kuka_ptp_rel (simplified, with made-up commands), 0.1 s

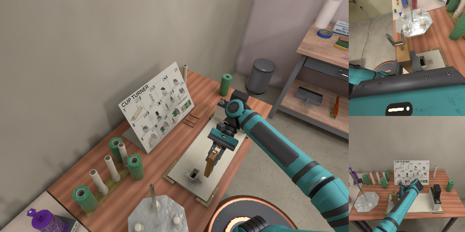R joints 47 -23 121 48 109 65, 360 -90 193, 24 78 -58, 96 -29 0, 22. Base. Camera 383 360 948, 19 -63 -76, -95 -31 2

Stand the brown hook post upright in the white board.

PTP_REL {A1 -0.30, A2 0.14, A3 -0.09, A4 0.10, A5 -0.26, A6 0.17}
GRIP(0.0)
